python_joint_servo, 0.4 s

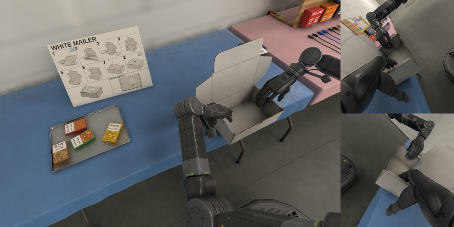R joints 49 30 -43 74 90 -78 -69, 502 -125 811, 0 13 -99, -6 99 13, 96, tips 15 -10 124, 21 104 125, 4 104 126, -12 105 121, -27 100 105. L joints 37 29 -24 84 81 -84 -63, 484 157 824, 2 -17 -98, -9 98 -17, 96, tips 15 11 123, 21 -104 125, 4 -104 125, -12 -105 121, -28 -100 104. Torso joints 284. Base. Camera 141 470 1454, 60 -20 -77, -39 -92 -6
right.servo_j([0.850, 0.519, -0.759, 1.290, 1.568, -1.369, -1.210])
right.gripper.move(0.096)
right.move_thumb(0.015, -0.010, 0.124)
right.move_index(0.021, 0.104, 0.125)
right.move_middle(0.004, 0.104, 0.126)
right.move_ring(-0.012, 0.105, 0.121)
right.move_little(-0.027, 0.100, 0.105)
left.servo_j([0.637, 0.508, -0.418, 1.468, 1.406, -1.469, -1.093])
left.gripper.move(0.096)
left.move_thumb(0.015, 0.011, 0.123)
left.move_index(0.021, -0.104, 0.125)
left.move_middle(0.004, -0.104, 0.125)
left.move_ring(-0.012, -0.105, 0.121)
left.move_little(-0.028, -0.100, 0.104)
torso.move(0.284)
base.move(0.000, 0.000, 0.000)

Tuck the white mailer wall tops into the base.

right.servo_j([0.850, 0.509, -0.740, 1.240, 1.602, -1.378, -1.258])
right.move_ring(-0.012, 0.105, 0.122)
right.move_little(-0.028, 0.103, 0.103)
left.servo_j([0.622, 0.504, -0.422, 1.447, 1.399, -1.452, -1.121])
left.move_thumb(0.015, 0.010, 0.124)
left.move_little(-0.028, -0.103, 0.103)
